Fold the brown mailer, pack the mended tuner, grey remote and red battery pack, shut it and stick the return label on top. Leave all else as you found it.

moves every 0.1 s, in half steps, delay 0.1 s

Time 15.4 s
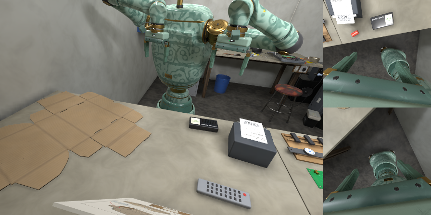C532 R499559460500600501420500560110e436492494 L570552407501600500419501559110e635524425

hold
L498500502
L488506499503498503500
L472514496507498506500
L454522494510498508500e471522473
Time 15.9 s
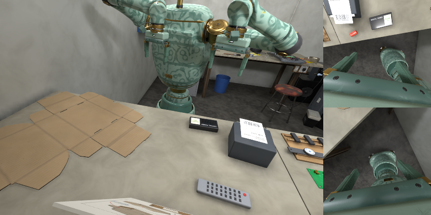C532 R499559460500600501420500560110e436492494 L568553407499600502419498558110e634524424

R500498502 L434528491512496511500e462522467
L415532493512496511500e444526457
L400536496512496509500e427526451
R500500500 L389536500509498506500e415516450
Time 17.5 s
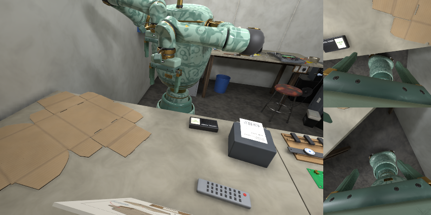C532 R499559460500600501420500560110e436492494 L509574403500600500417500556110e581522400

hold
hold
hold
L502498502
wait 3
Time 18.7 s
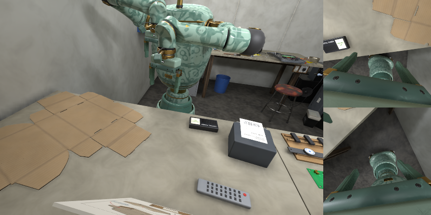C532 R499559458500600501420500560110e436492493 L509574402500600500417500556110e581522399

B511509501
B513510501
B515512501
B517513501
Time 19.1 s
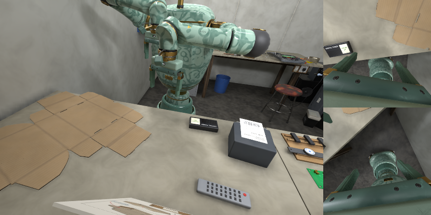C532 R499558451500600501419500559110e436492487 L510574395500600500417500556110e582522393

B519514501
B520515501
B521516501
B522517502
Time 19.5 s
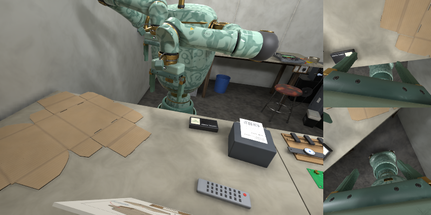C532 R500559440500600501419500559110e437492476 L511574384500600500417500556110e582522383

B522518502
B523518501
B524518501
B524518502
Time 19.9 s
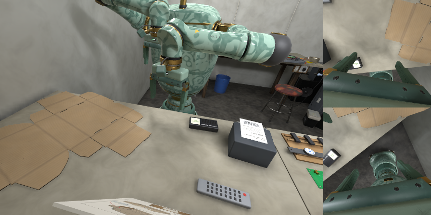C532 R501558427500600501419500559110e437492463 L512574371500600500417500555110e584522371

B523518502
B523518501
B522517501
B521516502
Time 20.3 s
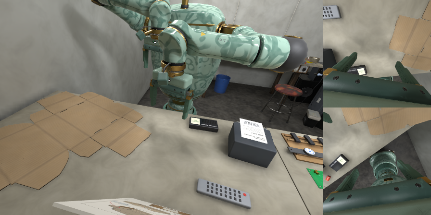C532 R501558414500600501419500558110e438492449 L513574358500600500417500555110e585522358

B520516502
B519515501
B518513501
B516512501
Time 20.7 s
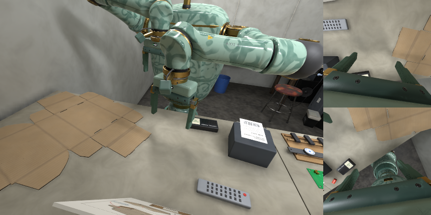C532 R502559403500600501418500558110e439492438 L514574347500600500416500555110e586522347

B514511501
B511509501
B509507501
B508505500
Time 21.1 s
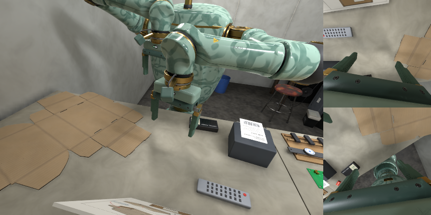C532 R503559395500600501418500558110e439492429 L515574339500600500416500554110e587522339

B505504500
B502502500
hold
hold
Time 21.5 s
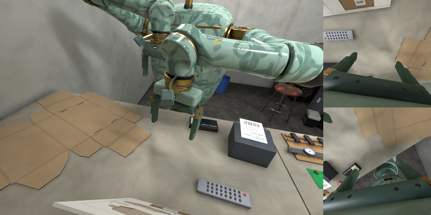C532 R503559393500600501418500558110e439492426 L515574337500600500416500554110e587522336

hold
hold
hold
hold
R466476496500500500460 L493482505500500500460
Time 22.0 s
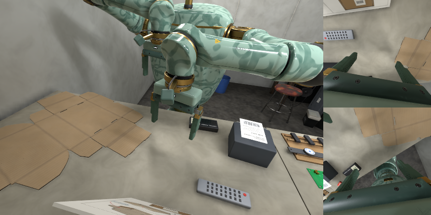C532 R503559393500600501418500558110e439492426 L515574337500600500416500554110e587522336

R428456492500500500460 L482466508500500500460
R406470491500500500460 L468472513500500500460
R395496491500498502460 L460488516500500500460
R392514488500498502460 L458500515500500500460
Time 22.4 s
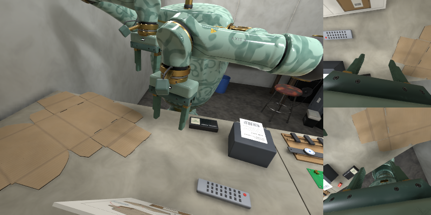C532 R490553391501600500418501557066e431491434 L511569339500600500416500554067e583519336

R394522487502500500463 L457508517500500500463
R394526489502500502500e455544537 L457512517e475502503
R396528489 L457514517e456512504
R398530489 L457518517
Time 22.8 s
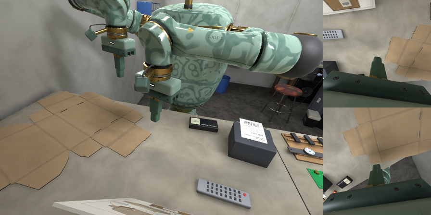C532 R466557388501600501418500557000e420499443 L501571342500600501416500554000e573518337

R396532489 L460520516
R398534489500498502500 L462520514
R400536490 L462522516
R400538490 L462524516
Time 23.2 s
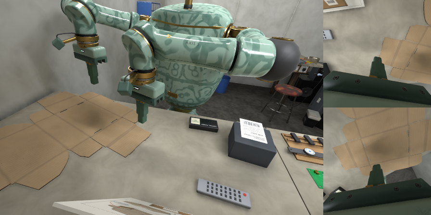C532 R443564385501600501417500556000e413508450 L492575345501600501416500554000e563521338

R400540490 L464524514
R402542488500498502500 L464526513
R404544489 L466530513
R408550490 L471534512
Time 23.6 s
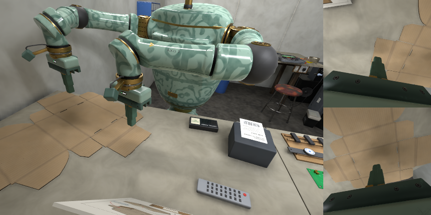C532 R421573382501600500417500555000e410517453 L483581348501600501416500554000e555525340

R412558491 L475538511
R426572492 L482540508
R444578494500498502500 L488540506
R470550495 L495524503
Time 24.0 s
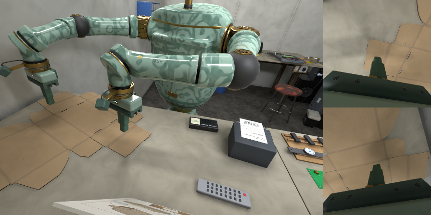C532 R402586379501600500416500555000e411526451 L478589350501600500416500554000e549530343

R493516496
R502498498 L502498500
hold
hold
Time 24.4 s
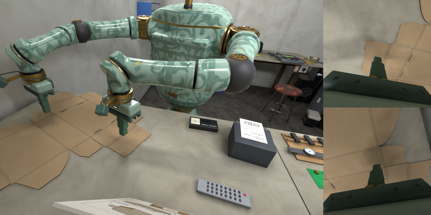C532 R398593379500600500416500554000e412530449 L477593351500600500416500554000e548532343

hold
hold
R502496498
hold
hold
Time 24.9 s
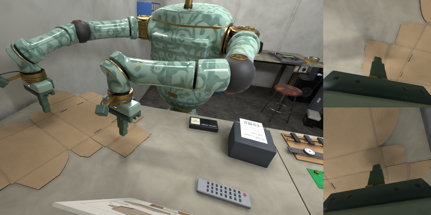C532 R398593378500600500416500554000e412530449 L477593350500600500416500554000e548533343

hold
R505524495 L502528498
R508546490 L505556497
R508542494 L504550499
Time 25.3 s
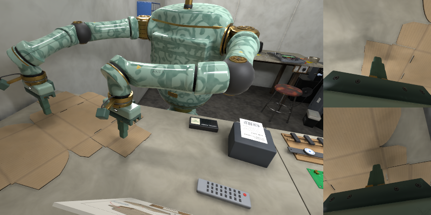C532 R399596378500600500416500554000e412531449 L477597350500600500416500554000e548534344

R502524498 L502526500
R502518502 L502516502
R504516501 L502514500
R509510496 L507510495
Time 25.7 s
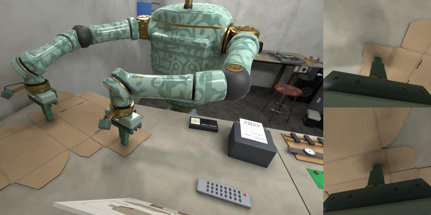C532 R399602377500600500416500554000e413535447 L478604350500600500416500555000e549539344

R516506491 L516502493
R530506484 L530504484
R544506477 L540504476
R554506471 L550502470
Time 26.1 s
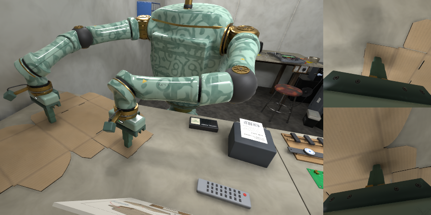C532 R403602375499600500416500554000e414535446 L482604348500600500416500555000e552539343

R556506468 L556504470
R558506468 L556504468
R558506470 L556504468
R558506468 L556504468
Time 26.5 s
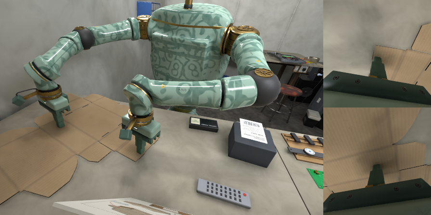C532 R415602368499600500416499554000e417536440 L493604342500600500416500554000e564539339

R558506470 L556504470
R551506473 L549504472
R542506477 L542504477
R530506484 L528504484498500500500
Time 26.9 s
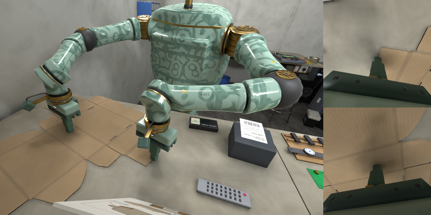C532 R426602363499600500416499554000e422536434 L504604336500600501416499554000e575539337

R521506490 L514498491
L502468492
L484438488
L459446474
